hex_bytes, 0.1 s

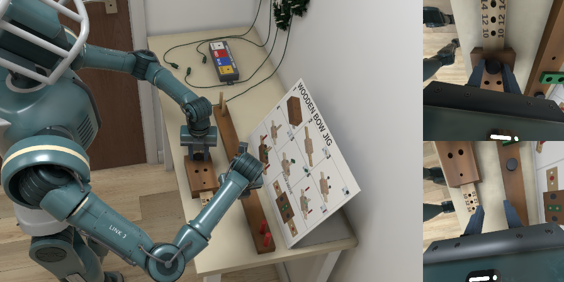R 100 1072 767, -7 94 34, 98 0 21, 40. L -8 1127 938, 0 100 -1, 100 0 -1, 35. Base. Camera 1185, 2 75 67, 100 -3 0

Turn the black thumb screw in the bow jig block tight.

800800800800800800A37800800800800800800FFF800800800
